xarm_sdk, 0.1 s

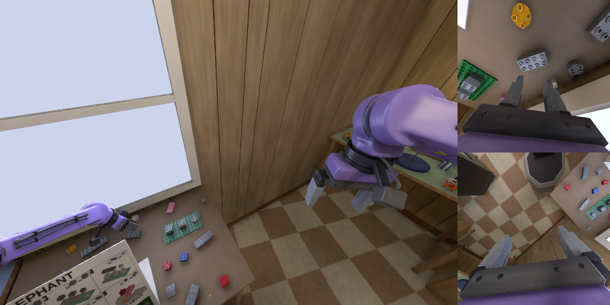R 372 -200 489, 0 0 -100, 0 100 0, 94. L 435 527 71, 29 -10 -95, 32 95 0, 43. Base. Camera 135 12 794, 78 10 -61, 13 -99 0
right.set_servo_cartesian([372.4, -200.5, 489.1, 180.0, 0.1, -179.9])
right.set_gripper_position(850)
left.set_servo_cartesian([435.2, 526.9, 70.7, -179.7, 17.9, 161.4])
left.set_gripper_position(385)
base.move(0.0, 0.0, 0.0)

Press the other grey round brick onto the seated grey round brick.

right.set_servo_cartesian([373.1, -201.1, 488.6, 180.0, 0.1, -179.9])
left.set_servo_cartesian([436.1, 585.9, 66.5, -180.2, 17.8, 188.2])
